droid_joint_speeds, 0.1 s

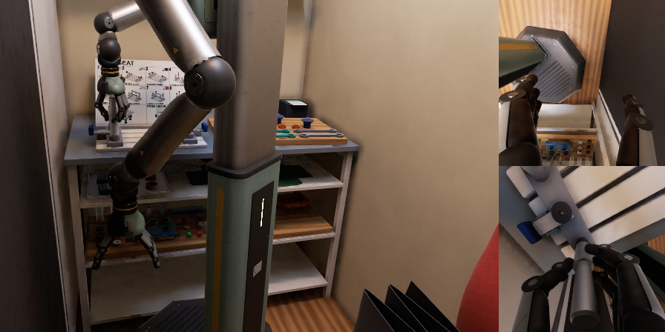R joints 79 20 -109 88 -67 -11 -47, 495 -87 918, 1 -1 -100, -90 -44 0, 26, tips 0 -20 144, 23 13 145, 0 23 147, -23 12 145. L joints -49 1 0 97 0 -48 -131, 75 252 671, 0 2 -100, 66 75 1, 126, tips 0 76 145, 23 -74 147, 0 -74 147, -23 -74 147. Torso joints 902. Base. Camera -645 889 1301, 47 -81 -35, -85 -52 6

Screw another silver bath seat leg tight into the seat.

[-0.25, 0.08, 0.37, -0.03, -0.24, -0.24, 1.97, 0.91, 0.000, 0.000, 0.000, 0.000, 0.000, 0.000, 0.000, 0.000, 0.000, 0.000, 0.000, 0.000, 0.00, 0.00, 0.00, 0.00, 0.00, 0.00, 0.00, 0.00, 0.000, 0.000, 0.000, 0.000, 0.000, 0.000, 0.000, 0.000, 0.000, 0.000, 0.000, 0.000, 0.000, 0.000, 0.000, 0.00]
